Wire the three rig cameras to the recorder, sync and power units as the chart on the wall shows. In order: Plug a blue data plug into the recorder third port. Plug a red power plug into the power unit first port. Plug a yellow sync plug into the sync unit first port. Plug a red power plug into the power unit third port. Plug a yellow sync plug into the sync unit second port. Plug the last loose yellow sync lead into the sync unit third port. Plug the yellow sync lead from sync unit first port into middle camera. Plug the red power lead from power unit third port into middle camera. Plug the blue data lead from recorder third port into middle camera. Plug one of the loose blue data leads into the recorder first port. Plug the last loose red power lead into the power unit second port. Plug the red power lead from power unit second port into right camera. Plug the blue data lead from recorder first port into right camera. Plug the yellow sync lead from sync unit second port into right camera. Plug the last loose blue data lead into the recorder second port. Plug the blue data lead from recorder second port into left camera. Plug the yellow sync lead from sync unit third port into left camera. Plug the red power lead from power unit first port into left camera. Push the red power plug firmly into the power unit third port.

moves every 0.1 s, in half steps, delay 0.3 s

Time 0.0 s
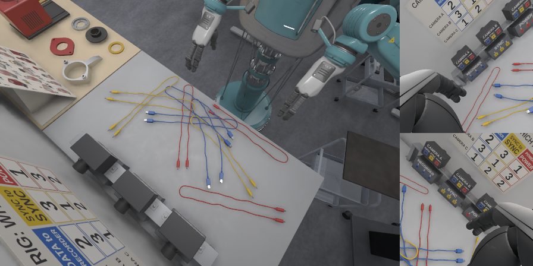C568 R502621366500600500438500421096t515488623i521606624m504606625e473589442 L566615322500600500562500579096t515512623i521394624m504394625e649593325

hold
Lm500502500
Li498500500m500519499
Li496500500m500544485
Li495500500m501554462
Lm502540457
Li498500500m502517470
Lm501504488
Lm500501494
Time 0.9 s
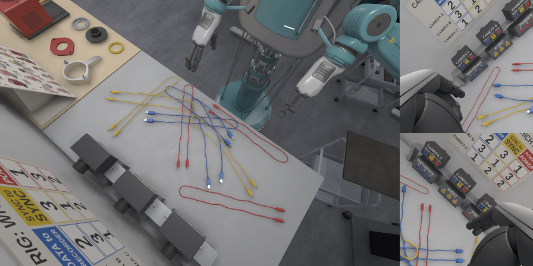C568 R502621366500600500438500421096t515488623i521606624m504606625e473589442 L566615322500600500562500579076t515512623i517395624m505448598e649593325

Lm500500495
Rm500498500
Ri498500500m500481499
Ri496500500m500456485
Ri495500500m501446462
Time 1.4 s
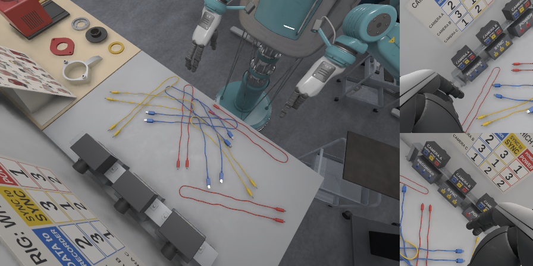C568 R502621366500600500438500421096t515488623i521606624m504606625e473589442 L566615322500600500562500579072t515512623i515394624m506456575e649593325

Rm502460457
Ri498500500m502483470
hold
Rm500499494
Ri500499500m500500495
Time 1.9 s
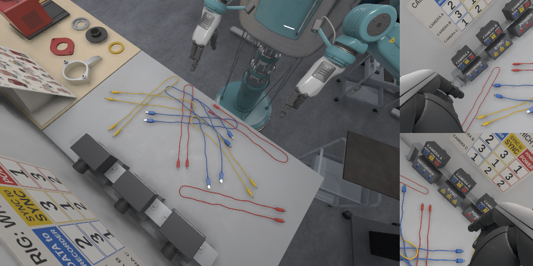C568 R502621366500600500438500421072t515488623i516604624m505545585e473589442 L566615322500600500562500579072t515512623i515394624m506456574e649593325

R495496502499496502500t500506501i500494501
R486492507497488505500t500511501i500489501
R481490511497476512500t500512501i500486501
R481490513496464518500t500513500i500486500
R481490513494454522500t500512500i500487500
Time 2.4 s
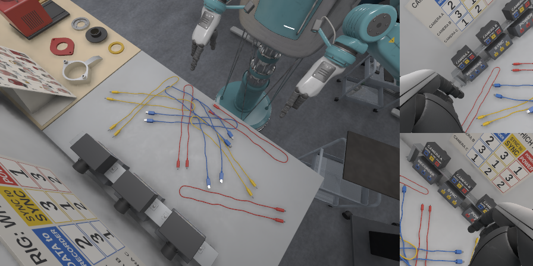C568 R502621366499600500439499421069t515489623i516602624m506544575e472589443 L567615322500600500562500579072t515512623i515394624m506456574e649593325

R479488512492446525500t500513500i500488500
R477486516492442527500t500513500i500488500
R477486516492442527500t500511500i500488500
R477488516492442527500t500509500i500489500
R475490515492442527500t500509500i500496500
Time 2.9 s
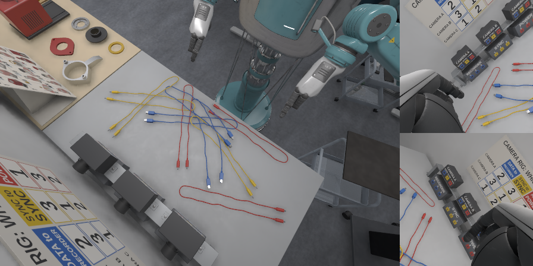C568 R496618369482598490477486404035t515511624i516579625m506544574e468586455 L567615322500600500562500579072t515512623i515394624m506456574e649593325

R474488517492440527500t500501500
R474488517492440527500t501513497i501485496m500500499e499464564
R474488517492440527500t500502500i499498500m500500501
R474490517492442527500t501509498i501493498m500500499
R473490514492442527500t502524492i504479492m500500497
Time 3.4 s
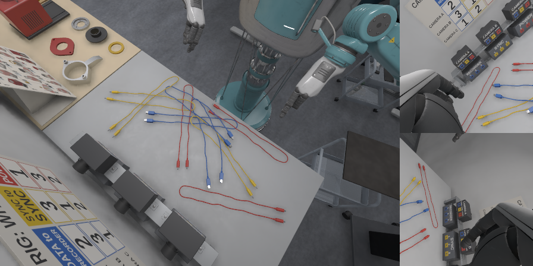C568 R489614373469590469534480408018t515523624i516568625m506543574e465580474 L566615322500600500562500579072t515512623i515394624m506456574e649593325

R472488513492442527500t500503500i500498500m500500499
R473488514492444527500t499491503i497512504m500500502
R476488513492448525500i497515504
R479490512494456522500i498508501m500500501
R477490511495466515500i499502500
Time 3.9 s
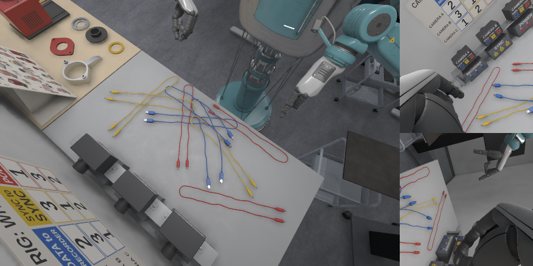C568 R481611376470579446579489440000t516538622i518555623m506543572e466573485 L567615322500600500562500579072t515512623i515394624m506456574e649592325

R480490508498478510500
R491494505
hold
hold
hold
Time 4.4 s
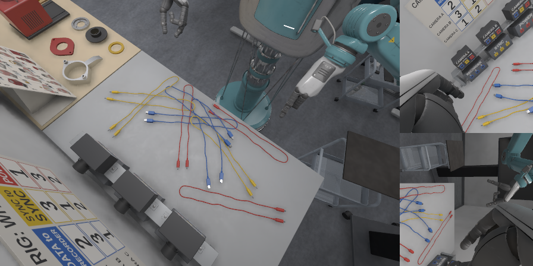C568 R476608379478572434595500467012t515528625i515566625m506543574e466573486 L566615322500600500562500579072t515512623i515394624m506456574e649592325

B504500500
B514499500
B528499499
B541499498
R494504495500498500500 B551498498
B557498498
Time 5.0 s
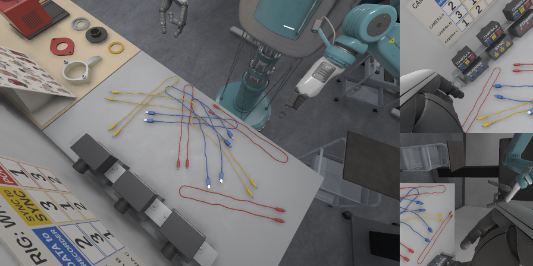C568 R475607378477572434595500467012t515527625i515566625m506543574e465573484 L565614321500600500562500579072t515512623i515394624m506456574e647592323

R500502500500500500500 B558498498
B554498498
B546498499
B535498499
B522499499
